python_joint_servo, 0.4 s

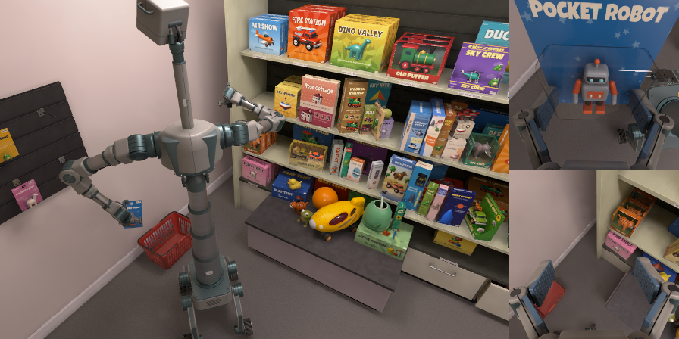R joints 67 54 -55 113 40 -83 -124, 599 -298 1291, 75 -12 -65, -15 -99 1, 96. L joints 32 72 -122 107 -48 -43 -50, 175 391 812, 52 -8 -85, -14 -99 1, 87. Torso joints 571. Base. Camera -1293 42 2153, 78 -21 -59, -26 -96 0
right.servo_j([1.164, 0.939, -0.953, 1.965, 0.705, -1.456, -2.157])
right.gripper.move(0.096)
left.servo_j([0.565, 1.262, -2.129, 1.873, -0.830, -0.754, -0.877])
left.gripper.move(0.087)
torso.move(0.571)
base.move(0.000, 0.000, 0.000)

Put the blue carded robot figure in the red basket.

right.servo_j([1.163, 0.945, -0.951, 1.967, 0.708, -1.454, -2.159])
left.servo_j([0.566, 1.262, -2.130, 1.881, -0.822, -0.760, -0.887])
left.gripper.move(0.085)
base.move(0.082, 0.011, -0.217)
